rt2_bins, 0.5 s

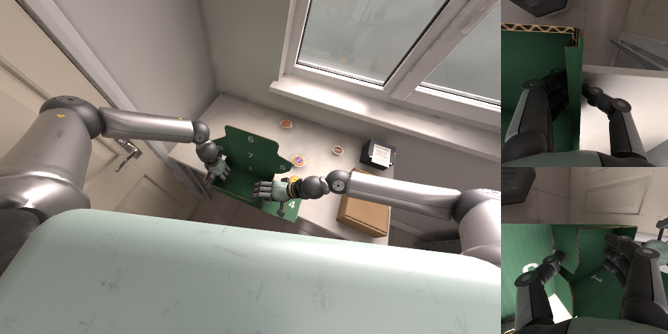R 359 -11 71, 5 70 -71, 5 71 70, 60, tips 0 -40 145, 23 38 147, 0 38 147, -23 38 146. L 460 199 24, 9 -1 -100, 32 95 2, 3, tips 0 2 141, 23 -20 145, 0 -19 145, -23 -19 145. Base. Head 7 61. Camera 118 7 754, 48 6 -88, 12 -99 0

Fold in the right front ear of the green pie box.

0 122 177 129 115 129 128 136 128 128 128 128 128 128 128 128 128 128 128 128 128 128 128 128 128 128 255 128 128 128 128 128 128 128 128 128 128 128 128 128 128 128 128 128
